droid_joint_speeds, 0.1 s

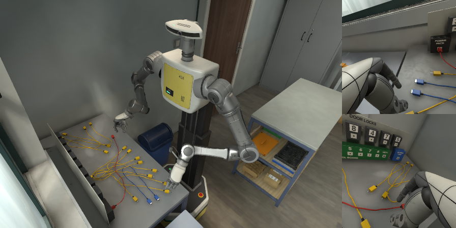R joints -15 51 -50 135 -20 -89 114, 331 -320 128, 13 11 -98, 64 -77 0, 17, tips 15 27 134, 17 74 135, 7 47 80, -11 43 71. L joints -14 38 -48 127 -25 -70 100, 383 212 110, 19 -29 -94, -84 -54 0, 17, tips 15 -27 134, 16 -74 136, 7 -47 80, -11 -43 72. Torso joints 916. Base. Camera 898 691 1146, -58 -54 -61, -71 71 4

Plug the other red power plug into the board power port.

[-0.01, 0.01, 0.00, 0.00, -0.01, 0.01, 0.01, 0.83, 0.000, 0.000, 0.000, 0.000, 0.000, 0.000, 0.000, 0.000, 0.000, 0.000, 0.000, 0.000, -0.01, 0.00, 0.00, 0.01, -0.01, 0.00, 0.00, 0.84, 0.000, 0.000, 0.000, 0.000, 0.000, 0.000, 0.000, 0.000, 0.000, 0.000, 0.000, 0.000, 0.000, 0.028, -0.047, -0.61]
